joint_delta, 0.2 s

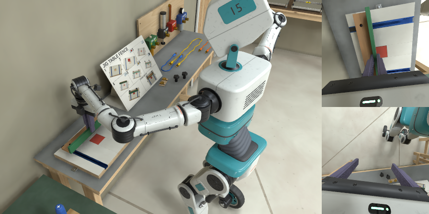R joints 156 67 -115 110 126 -115 46, 310 -340 292, -1 0 -100, 0 100 0, 128. L joints 89 69 -80 77 87 -99 114, 474 505 83, 0 0 -100, -96 -27 0, 11. Torso joints 327. Base. Camera -398 930 965, 53 -56 -63, -72 -69 0

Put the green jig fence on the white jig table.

R500501500500500500500500 L495501499501500506499489 B500500500
